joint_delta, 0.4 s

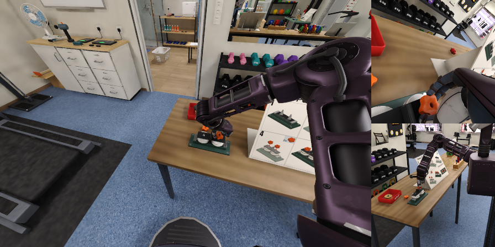R joints 116 16 -135 108 -95 80 -30, 484 -124 87, 0 0 -100, 42 -91 0, 29, tips 12 18 104, 20 58 105, 5 60 105, -9 36 47, -18 35 43. Torso joints 654. Base. Camera 131 4 525, 68 5 -73, 7 -100 0

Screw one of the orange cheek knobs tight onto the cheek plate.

R511494473479506470471502t500498500i500502500m500502500r500500500l501499500 B500500500
